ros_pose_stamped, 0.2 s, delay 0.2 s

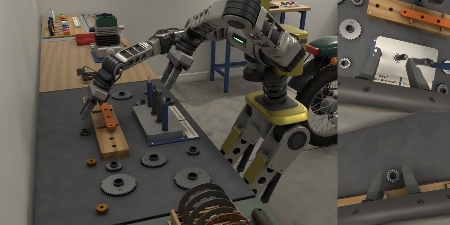R 694 -20 75, 57 3 -82, 4 -100 -1, 33. L 406 64 195, 50 1 -87, 2 -100 1, 51. Base. Camera 710 1248 648, -23 -88 -42, -97 26 -1
right_pose: {position: {x: 0.6943, y: -0.0198, z: 0.0753}, orientation: {x: -0.954, y: -0.016, z: -0.299, w: 0.009}}
right_gripper: {position: 0.0334}
left_pose: {position: {x: 0.4061, y: 0.0641, z: 0.1953}, orientation: {x: -0.966, y: -0.012, z: -0.260, w: 0.000}}
left_gripper: {position: 0.0515}
base: {forward: 0.0000, left: 0.0000, turn_left: 0.000}

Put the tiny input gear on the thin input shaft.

right_pose: {position: {x: 0.6942, y: -0.0098, z: 0.0716}, orientation: {x: -0.954, y: -0.007, z: -0.300, w: 0.006}}
left_pose: {position: {x: 0.4086, y: 0.1640, z: 0.1780}, orientation: {x: -0.966, y: -0.013, z: -0.258, w: 0.003}}
